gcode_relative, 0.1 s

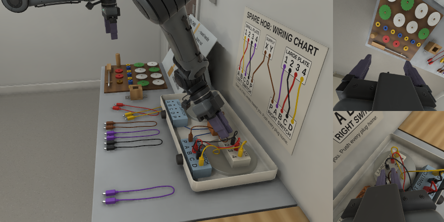R 378 -479 89, 37 -57 -74, -84 -54 0, 17. L 214 239 215, 0 0 -100, 0 -100 0, 94. Base. Camera -61 -1012 589, 35 77 -54, 91 -40 1

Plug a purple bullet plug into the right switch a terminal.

T1 G91 G1 X-5.4 Y8.7 Z20.2 A2.1 B1.3 C1.1 S16.7
